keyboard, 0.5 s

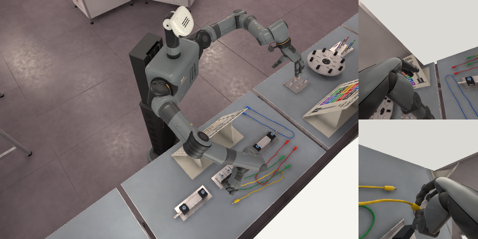R 204 1240 369, -39 92 2, -34 -13 -93, 1, tips 16 31 106, 24 53 109, 6 44 65, -13 42 58. L 508 911 868, 0 100 0, -88 0 47, 96, tips 17 13 122, 29 -106 123, 6 -107 125, -18 -107 121. Base. Camera 1314, -3 84 54, 100 4 0

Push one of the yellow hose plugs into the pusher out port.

R> a22 r24 w1 e27 l16 x1 thumb 1 5 -3 index 0 -4 -2 middle 0 1 -1
